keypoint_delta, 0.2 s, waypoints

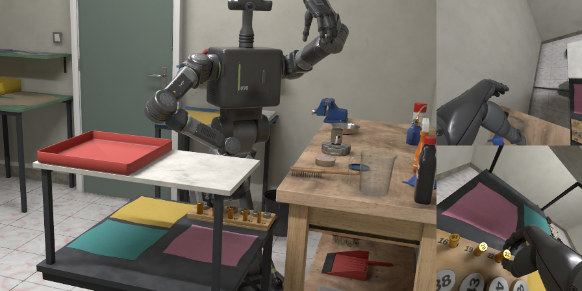R 14 698 1842, -1 100 -2, -52 -2 -85, 14, tips 15 31 124, 24 60 126, 6 59 125, -10 43 56, -22 42 51. L 326 87 1804, 0 100 1, -41 0 91, 96, tips 15 12 123, 21 -106 124, 4 -106 125, -13 -107 122, -28 -104 102. Base. Camera 767, 1 25 97, 100 -3 0

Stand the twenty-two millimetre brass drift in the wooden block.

R500499500493500489507501512t500504499i499498499m500498499r500500500l500500500 L500500500 B500500500
